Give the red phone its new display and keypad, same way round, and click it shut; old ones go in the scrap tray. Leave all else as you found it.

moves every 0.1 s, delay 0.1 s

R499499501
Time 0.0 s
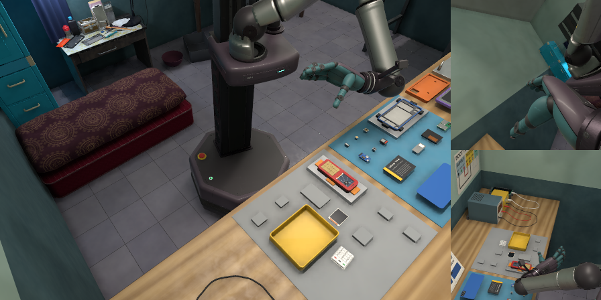C548 R563631421425509435438457566096t515488623i521606624m504606625r487607622l472604602e595584499

B504497500
B513489500
R498500499 B526479500
B536470501
B541466501
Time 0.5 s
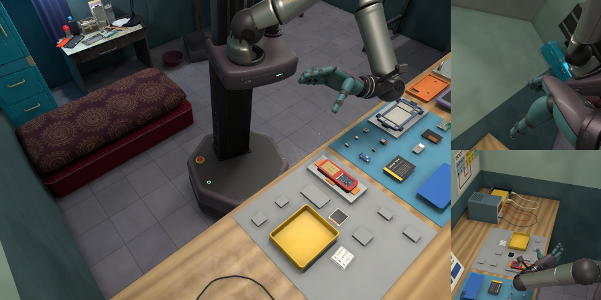C548 R559631410425509435438457566096t515488623i521606624m504606625r487607622l472604602e591584488

B540466501
B533472500
B523481500
B510491500
hold
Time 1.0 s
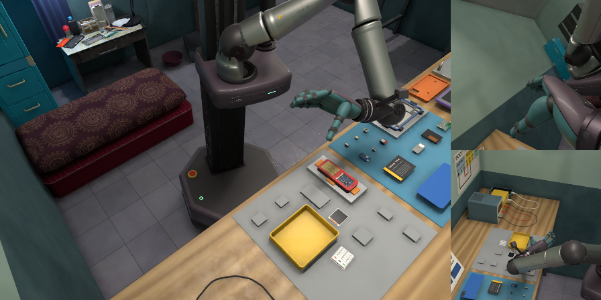C548 R552631391425509435438457566096t515488623i521606624m504606625r487607622l472604602e583584470

hold
hold
hold
hold
hold
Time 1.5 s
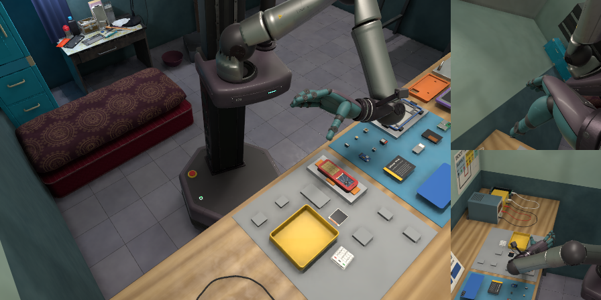C548 R552631392425509435438457566096t515488623i521606624m504606625r487607622l472604602e584584470

hold
Rm500499500
Ri498500500m500488501r500494501l500499500
Ri496500500m500457488r500467498l502482507
Ri495500500m502442464r502438474l505451500
Rm502456454r502444453l507437475
Ri498500500m502480465r503469452l505456455
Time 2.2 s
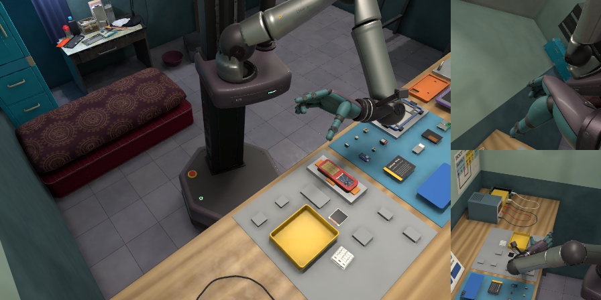C548 R552631392425509435438457566077t515488623i517605624m505554603r487556609l474569608e584584470

Rl503483458
Rm500498493l500499479
Rm500499495l501500496
R501500499501499499500t500510501i500490501r500500496l501501498
R507502497503496496500t500512501i500489501
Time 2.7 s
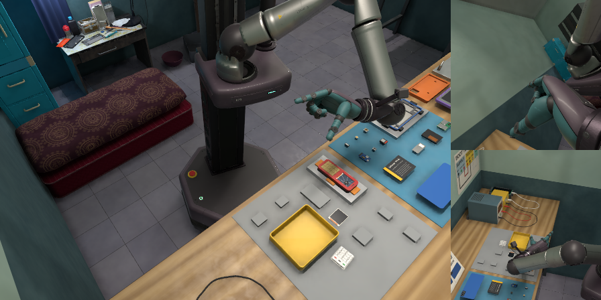C548 R552631392425509435438457566072t515488623i516605624m506544575r490540570l479538562e584584470

R513504494507492492500t500513501i500487500
R518506492512488488500t500510497i499487490l500500499
R520507491516484484500t500511490i500486484
R519507491520481483500t501512486i500491489
R518508491522479482500t501511496i501497503m500500499r500501498l500500499
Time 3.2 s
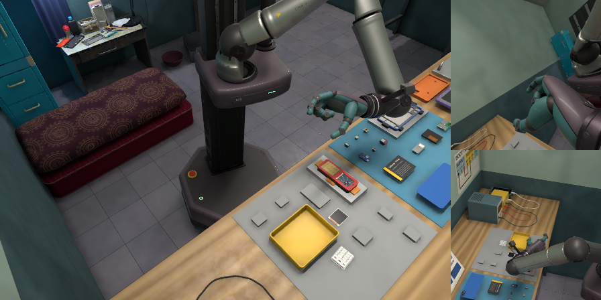C548 R558634389434524429427458554041t515507621i515582616m506543574r490540567l479539560e580579471

R517508492524478483500t499501496i500500497m501500500r500500499l501500500
R515509492525478484500t499502496i500498498
R514510492526478486500t500509493i501490494m500500498r500500498l500500499e464465500
R512511492527478487500t500500496i500501498m500500501r501500500l500500501
R512512493528478489500t500502501i500497499m499500500r500500499l500500499
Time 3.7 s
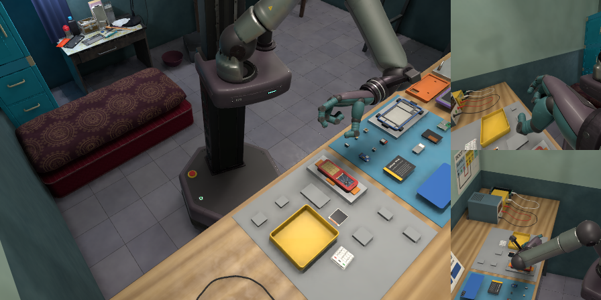C548 R567639385467563429407466513025t515519609i516574611m506543573r490540565l479539559e565561472

R511512493528478490500t500495499i499505498m500500502r500500501l500500501
R511513493528478492500t500497499i500503499
R510515493529479493500
R509517493529478495500
R508519493529478497500
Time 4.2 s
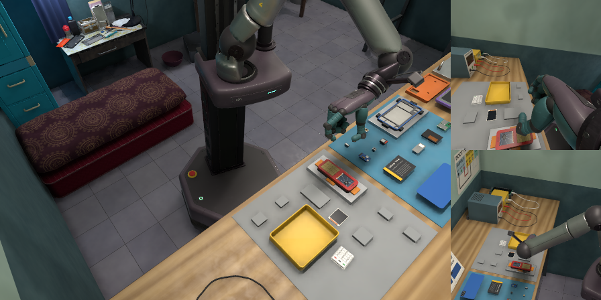C548 R572645383491586450405478478031t516515608i516579609m506543575r490540566l478539560e554554467

R508521493529478499500
R507523494528479501500
R506526494526481502500e501506476
R504527496522484502500e505508479
R502524498515489501500
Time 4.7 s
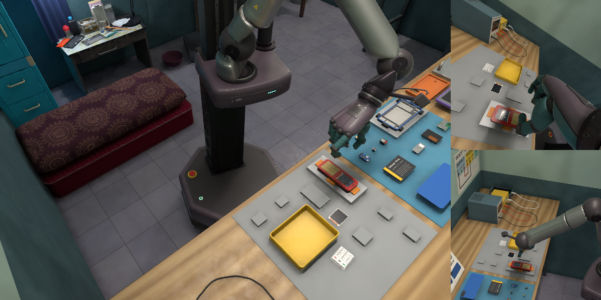C548 R576656382501599489417495444032t515515608i516579609m506543575r490540566l478539560e550554457

R501518499509494501500
R500510500504497500500
hold
hold
hold
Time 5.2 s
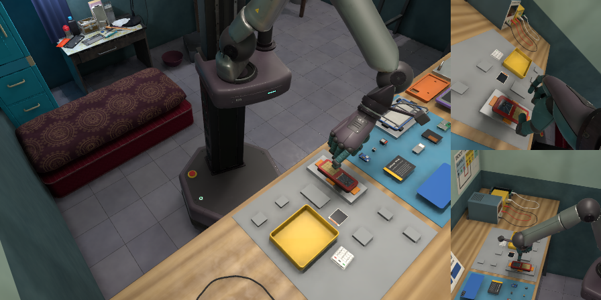C548 R577662382500600500422500438032t515515608i516579609m506543575r490540566l478539560e551555454

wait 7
R498499501
hold
hold
R498499501
hold
hold
R499505502
R499511502
R499521503
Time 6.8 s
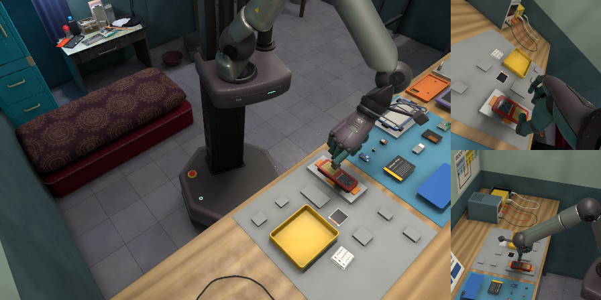C548 R577663382500600500422500438032t515515608i516579609m506543575r490540566l478539560e552555454

R499527503
R500532504
R500533504499500500500e512513487
R500529503e510511488
R499523502e508510490
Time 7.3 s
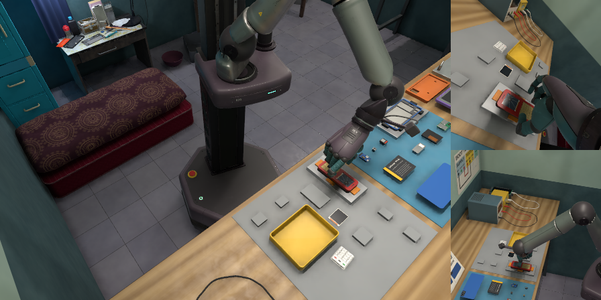C548 R577674383500600500422500438032t515515608i516579609m506543575r490540566l478539560e556559451

R499517502e508508494
R499512501
R499507501500500499500
hold
hold
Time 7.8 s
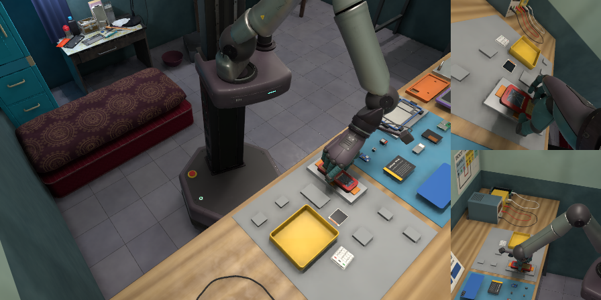C548 R577680383500600499422500438032t515515608i516579609m506543575r490540566l478539560e559562448

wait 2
R499501500
R499503500
R499505500
R499505500
R499506501
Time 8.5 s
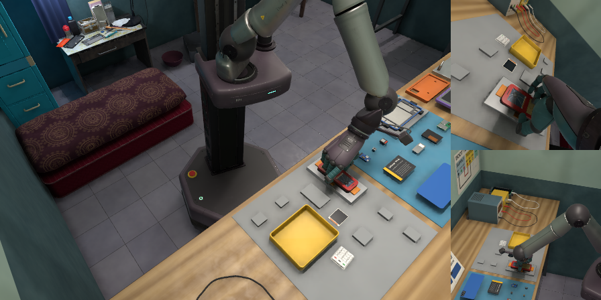C548 R577681383501600500422500438032t515514608i516579609m506543575r490540566l478539560e559563448

R499506501
R499507501
R499499501
hold
hold
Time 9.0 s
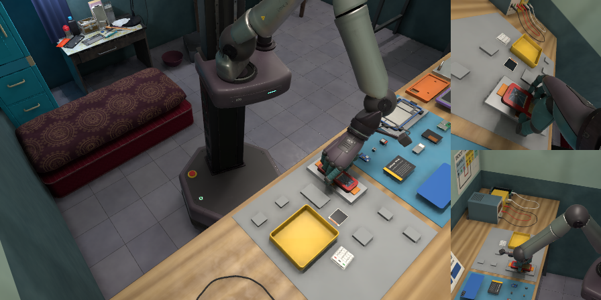C548 R577682383501600499422500438032t515515608i516579608m506543575r490540566l478539560e560563447

hold
Ri499500501
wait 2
R499497501
R499496501
hold
R499497501500500501500
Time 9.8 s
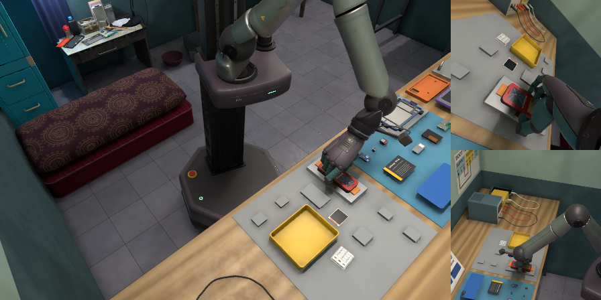C548 R577681383501600500422500438032t515514608i515579610m506543575r490540566l478539560e559563448

Ri500500499
hold
hold
Rt501502499i501498499
Rt501505498i501495499
hold
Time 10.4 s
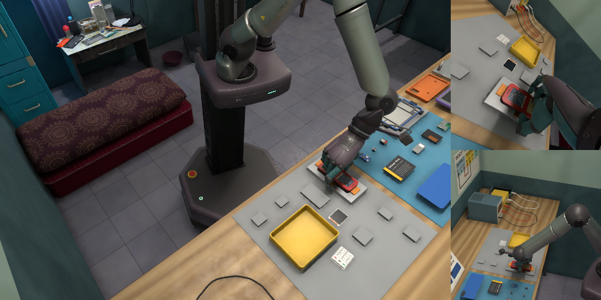C548 R577681383500600500422499438031t516515608i516578608m506543575r490540566l478539560e559563448

Rt500503499i500495499
Ri500499500
Rt500504499i500496499m500500498r500500499l501500499
Rm500500497r500501498l501500498
R499500500t500505499
Rm500500498r500501498l500500498
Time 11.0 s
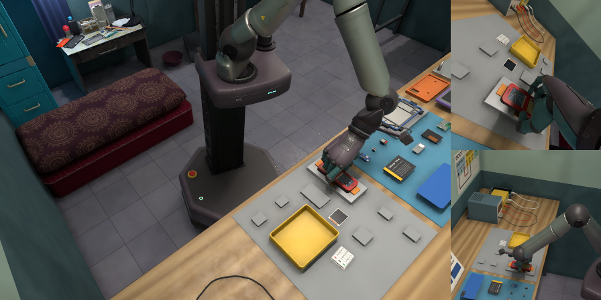C548 R577681384500600500422499438026t516518607i516575608m506543572r490540564l479539558e559563448

Rt500505499i501495499m500500498r500500498
Rt501506499l500501498
Ri501494498m500500498r500500498
Rt501507498i501493498
hold
Rt500509498i501492498m500500498r500501499l500500499
hold
Rt500510497i501491497r500501498l500500499
hold
Rt501511497i502489497m500501499l500500499
hold
Rt501512497i502488496m500501498r500500499l500501499
hold
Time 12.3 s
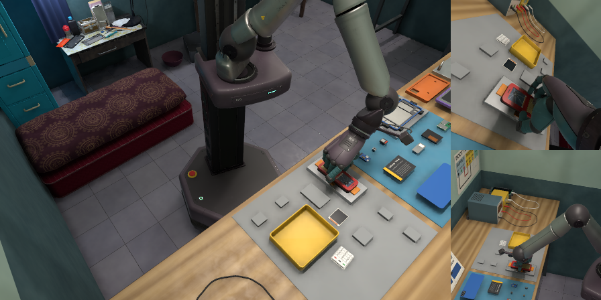C548 R577681384500600500422499438026t516518607i517575608m506544566r490542559l478540554e559563448

Rt501514496i502487495r500500498l501501499
R498498500
R498496500t501515496i502486495m500500499l500500499
R498492499
R498487499t501516495i502485494m500500498r499501499l500500499
R497482493500499500500t501517494i502484494
R494481485
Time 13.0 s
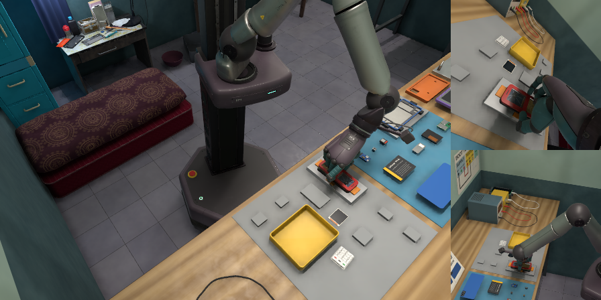C548 R577678383500600500422499437026t516518608i516574608m506545564r490543557l478541552e557561448

R490485470500497500500
R485489453500495500500e493503482
R479493439500492500500e494508474
R480497433500489499500t503518493i503484493r500501499l500500499e494511469
R480498431499488500500e492513466
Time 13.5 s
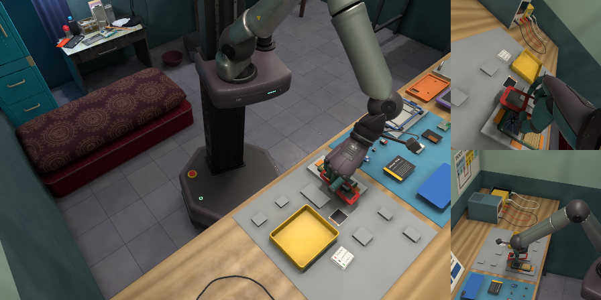C548 R572674365500600501427500431026t516519608i516574608m506545563r490543557l478541552e554562441

R479499431499487500500e490515464
R479499430499486500500e487516463
R479499430499485500500e485517462
R479499430499485499500e482519461
R479499430499486499500
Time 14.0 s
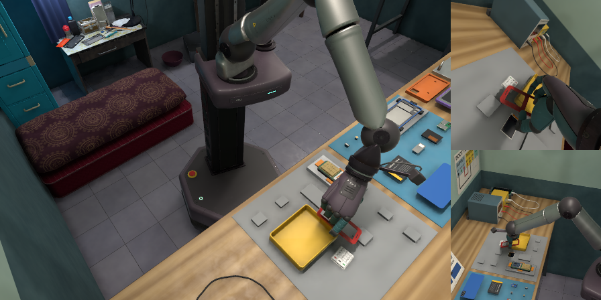C548 R565674338499600500441500419026t517519607i517575608m506545563r490543556l478541551e549568426

R479503431499487499500
R480508432499488500500e471532453
R483516441499490500500
R486523454499493499500
R491526471499495499500
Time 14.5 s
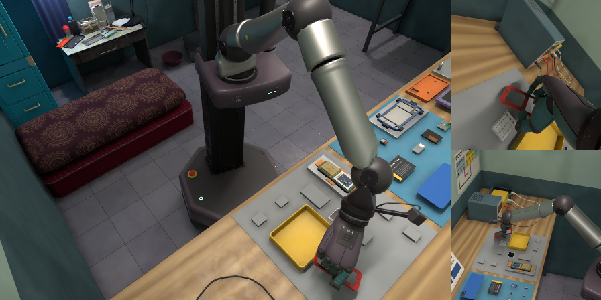C548 R558678313499600500454500411026t517519607i517575608m506545563r490543556l478541551e540580409

R495525485
R498520494
R499515498
R499509500
R499505501
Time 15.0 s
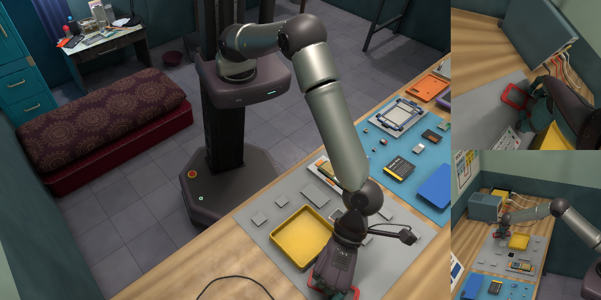C548 R557686309500600499457500410026t517519607i517575608m506545563r490543556l478541551e539586405

hold
hold
R499499500500500500500
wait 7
Rt500514495i502485494m500500499
Rt500506498i501493498
Rt500499500i500501500m500500501
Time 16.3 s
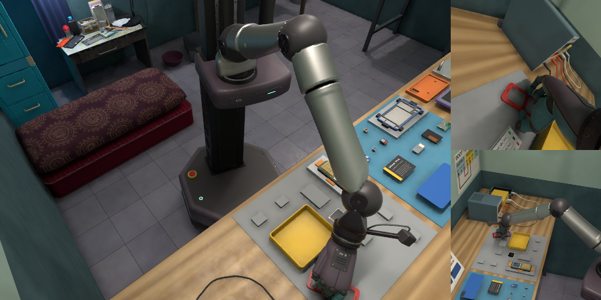C548 R557686308500600499457499410026t518519607i517575608m506545563r490543556l478541551e539586405

Rt499497500i500503500m500500501
Rt499495501i499506502
Rt499495501i499504501m500499504r500498503l501499503
Rt499497501m500499507r500499503
Rt499499500m500499507r500498506l501498506
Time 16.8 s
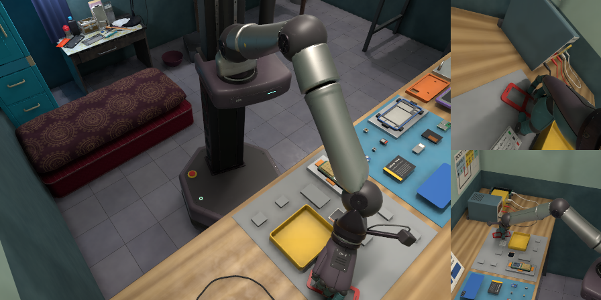C548 R557686308500600499457499410033t517515608i516580610m506544564r490543557l478541551e539586405

Rt499500500m500500506
Rm500500504r500500504l500500503
Rr500500502l500500502
Rr500500502
Rm500500501l500500502
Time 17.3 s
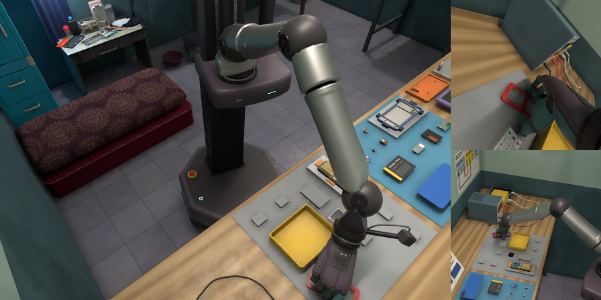C548 R557686308500600499457499410033t516514608i516580609m506543574r490541564l478539559e539586405

Rr500500502l501500501
Rr500499501l501500501
R499499501r500499501
R499495501r500499501
R500489502
R501479507499501499500
R502470515497502499500
R505467529493504498500
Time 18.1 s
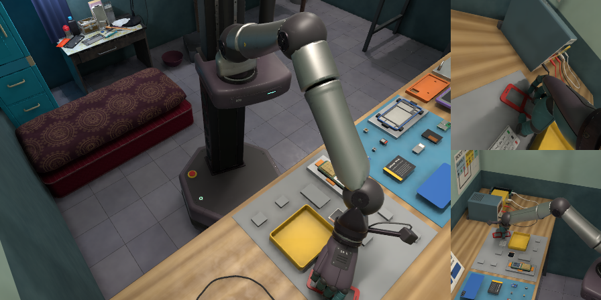C548 R557682309500600499456499410033t516514608i516580609m506543574r490540566l479539559e539582407

R508469544489506496500e523459546
R509478555485508493500
R510487561483509492500
R510493564483510490500
R510497566485511490500e549488568
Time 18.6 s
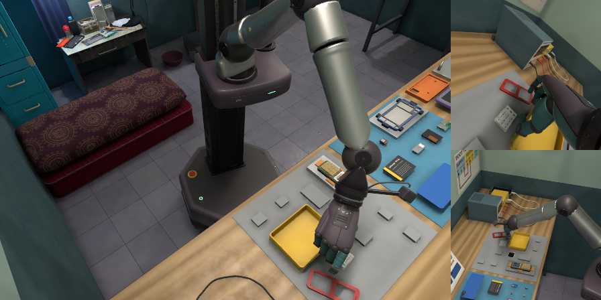C548 R561673327506598481448487415033t515514608i516580609m506543574r490540566l479539560e552568429

R511498568491512490500e536489562
R511499569497513491500
R512498568504513494500
R512499566510513498500
R512499563515511502500
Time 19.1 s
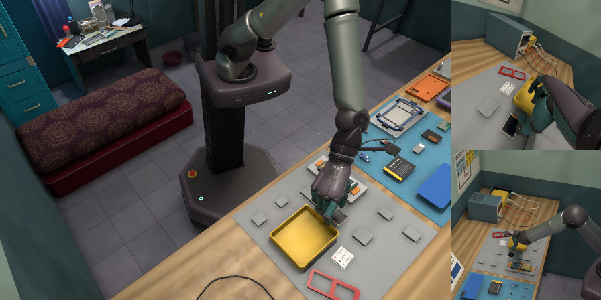C548 R566672350514595471435486425033t515514608i516580609m506543574r490540566l479539560e560564447

R513500561519510505500e480484507
R513500560520509506500
R514501561519509507500
R513506557516507507500
R511511549512506505500
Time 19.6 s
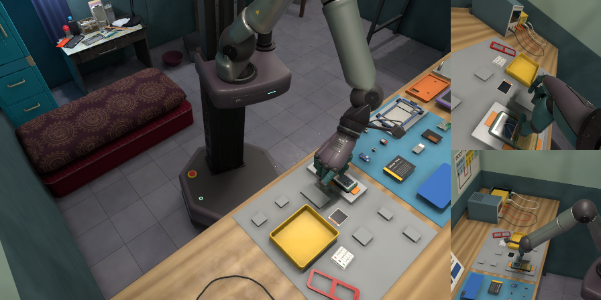C548 R570672377505600491425498434033t515514608i516580609m506543574r490540566l479539560e553557452

R508517535508504504500
R504519521
R502517510
R500513504
R499509502
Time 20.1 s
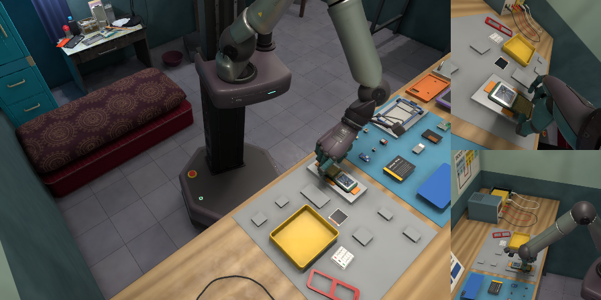C548 R573679388500600500422500438033t515514608i516580609m506543574r490540566l479539560e556559451

hold
hold
hold
hold
Rt501505498i501495498
hold
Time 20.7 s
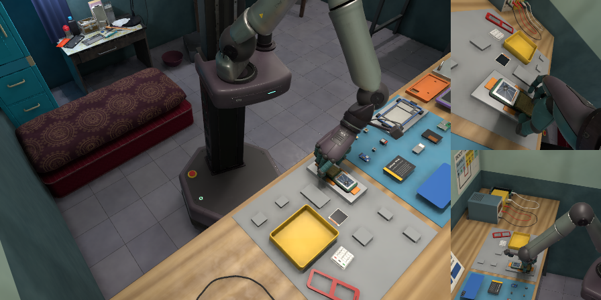C548 R573681389500600500422500438033t516514608i516580609m506543574r490540566l479539560e557560451

hold
Rt500505500i500495500
Ri500495500
Ri500495500
Rt501502500i501495500
